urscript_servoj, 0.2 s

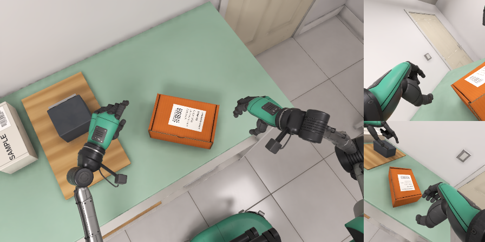R joints 62 37 -29 124 51 -101 45, 490 -112 195, 8 16 -98, 98 17 11, 51, tips 15 14 124, 21 80 126, 4 79 125, -13 79 122, -27 82 110. L joints 54 42 -24 81 109 -43 -52, 674 197 190, 52 -56 -65, -44 48 -76, 33, tips 15 -14 124, 15 -79 125, 6 -44 74, -10 -40 66, -22 -39 59. Torso joints 229. Base. Camera 327 197 962, 30 -17 -94, -44 -90 2
servoj([1.0860, 0.6447, -0.5100, 2.1674, 0.8851, -1.7604, 0.7902]) # right
rq_move(120) # right
set_thumb([0.015, 0.014, 0.124]) # right
set_index([0.021, 0.080, 0.126]) # right
set_middle([0.004, 0.079, 0.125]) # right
set_ring([-0.013, 0.079, 0.122]) # right
set_little([-0.027, 0.082, 0.110]) # right
servoj([0.9437, 0.7417, -0.4240, 1.4202, 1.9035, -0.7457, -0.9020]) # left
rq_move(168) # left
set_thumb([0.015, -0.014, 0.124]) # left
set_index([0.015, -0.079, 0.125]) # left
set_middle([0.006, -0.044, 0.074]) # left
set_ring([-0.010, -0.040, 0.066]) # left
set_little([-0.022, -0.039, 0.059]) # left
set_torso([0.229])
set_base([0.000, 0.000, 0.0000])

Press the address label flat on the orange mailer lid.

servoj([1.0859, 0.6442, -0.5105, 2.1655, 0.8853, -1.7602, 0.7900]) # right
set_index([0.021, 0.080, 0.125]) # right
set_middle([0.004, 0.080, 0.125]) # right
set_ring([-0.013, 0.080, 0.122]) # right
servoj([0.9496, 0.7413, -0.4193, 1.4070, 1.9061, -0.7574, -0.9083]) # left
set_thumb([0.015, -0.013, 0.124]) # left
set_ring([-0.010, -0.041, 0.065]) # left
set_little([-0.021, -0.039, 0.059]) # left
set_base([0.000, 0.000, -0.0002])
